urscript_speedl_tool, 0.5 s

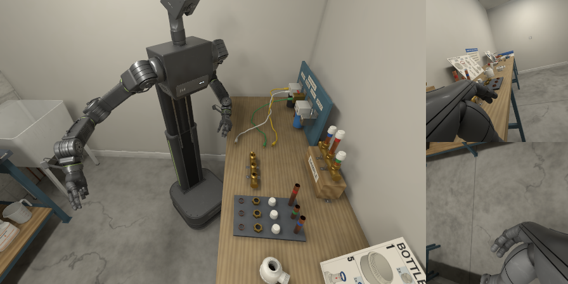R -512 607 380, 52 32 -79, -48 88 4, 33, tips 13 16 104, 20 62 105, 6 62 105, -8 34 56, -18 33 50. L 12 760 937, -37 81 -45, -32 35 88, 81, tips 13 11 103, 20 -89 104, 5 -90 105, -9 -33 61, -18 -32 58. Base. Camera 1723, -3 66 75, 100 5 0

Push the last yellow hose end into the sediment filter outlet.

speedl(in_tool([0.000, 0.000, 0.000, 0.00, 0.00, 0.00]), a=5) # right
rq_move(150) # right
set_thumb([0.000, 0.000, 0.000]) # right
set_index([0.000, 0.000, 0.000]) # right
set_middle([0.000, 0.000, 0.000]) # right
set_ring([0.000, 0.000, 0.000]) # right
set_little([0.000, 0.000, 0.000]) # right
speedl(in_tool([-0.053, -0.015, -0.020, -0.07, -0.02, -0.02]), a=5) # left
rq_move(54) # left
set_thumb([0.000, -0.023, 0.002]) # left
set_index([0.000, 0.032, 0.003]) # left
set_middle([0.001, 0.025, 0.000]) # left
set_ring([0.000, -0.002, -0.005]) # left
set_little([-0.001, 0.001, -0.002]) # left
set_base([0.000, 0.000, 0.000])
